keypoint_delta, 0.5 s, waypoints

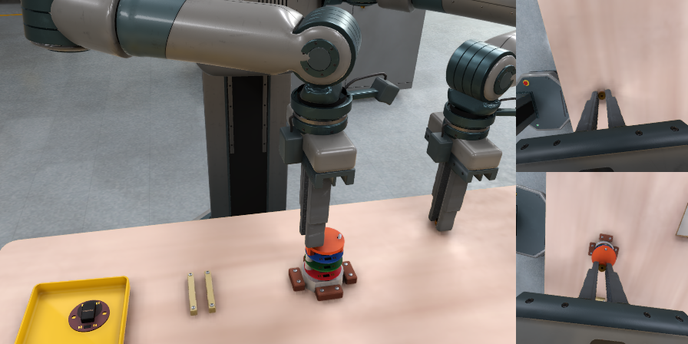R 73 440 522, 0 100 0, 20 0 -98, 16. L 302 516 646, 0 100 1, 18 1 -98, 16. Camera 532, 0 55 84, 100 0 0

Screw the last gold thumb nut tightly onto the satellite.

R500499500498500514502500486 L500485500497500516503501484
